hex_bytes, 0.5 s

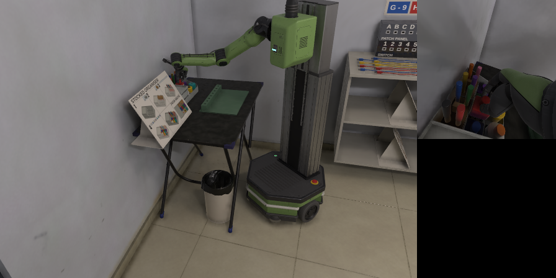R -244 807 2054, -22 97 14, 44 -3 90, 13, tips 15 32 124, 24 60 125, 6 61 126, -10 43 56. Base. Camera 1628, -3 53 85, 100 6 0

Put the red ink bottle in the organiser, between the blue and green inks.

7ED7FC8777F48217F1FF4800800800800800800800800800800800800800800800
